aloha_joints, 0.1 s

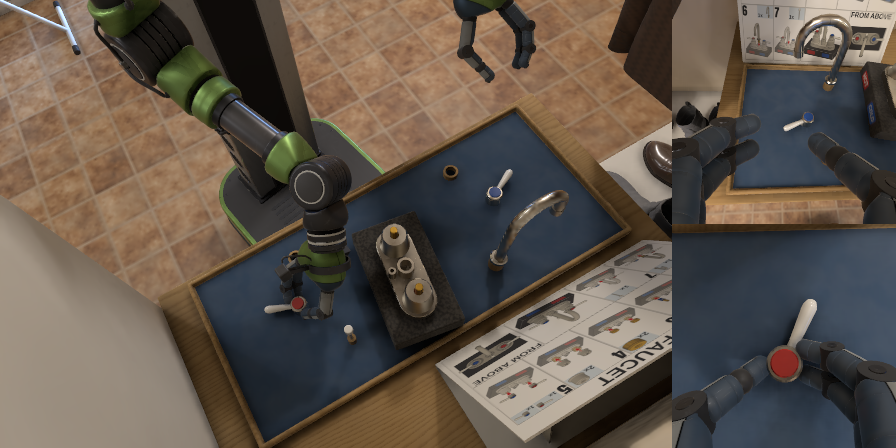R joints -11 2 78 134 53 23, 519 -276 30, -5 -54 -84, -100 9 0, 20, tips 0 -19 145, 12 18 147, -12 18 146. L joints 20 -15 118 -120 91 -137, 491 203 210, 73 -21 -65, -28 -96 0, 39, tips 0 28 145, 12 -27 147, -12 -27 147. Torso joints 804. Base. Camera 833 -324 914, -40 19 -90, 63 76 -12
[0.351, -0.259, 2.061, -2.099, 1.593, -2.391, 0.31, 0.000, 0.028, 0.145, 0.012, -0.027, 0.147, -0.012, -0.027, 0.147, -0.189, 0.042, 1.361, 2.333, 0.920, 0.407, 0.16, 0.000, -0.019, 0.145, 0.012, 0.018, 0.147, -0.012, 0.018, 0.146, 0.804, 0.000, 0.000, 0.000]

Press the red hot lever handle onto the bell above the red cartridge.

[0.352, -0.259, 2.061, -2.099, 1.593, -2.391, 0.30, 0.000, 0.028, 0.145, 0.012, -0.028, 0.147, -0.012, -0.027, 0.147, -0.189, 0.037, 1.383, 2.341, 0.932, 0.392, 0.04, 0.000, -0.012, 0.143, 0.012, 0.010, 0.144, -0.012, 0.014, 0.145, 0.804, 0.000, 0.000, 0.000]
